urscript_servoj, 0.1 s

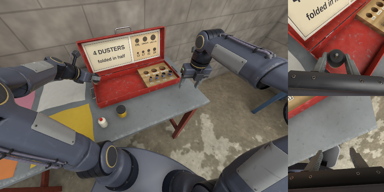R joints -24 28 3 78 -19 84 12, 473 -79 181, 0 0 -100, 34 -94 0, 69. L joints 21 -2 -19 107 29 41 -77, 426 436 143, 65 -14 -74, -21 -98 0, 42. Torso joints 384. Base. Camera 44 23 591, 59 18 -79, 29 -96 0
servoj([-0.4248, 0.4945, 0.0606, 1.3545, -0.3377, 1.4665, 0.2033]) # right
rq_move(96) # right
servoj([0.3621, -0.0370, -0.3380, 1.8738, 0.5073, 0.7091, -1.3363]) # left
rq_move(157) # left
set_torso([0.384])
set_base([0.000, 0.000, 0.0000])

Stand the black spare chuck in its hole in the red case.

servoj([-0.4244, 0.4940, 0.0606, 1.3556, -0.3375, 1.4654, 0.2031]) # right
servoj([0.3029, -0.0472, -0.2570, 1.9285, 0.4263, 0.5908, -1.1572]) # left
rq_move(180) # left
set_base([0.000, 0.000, -0.0006])
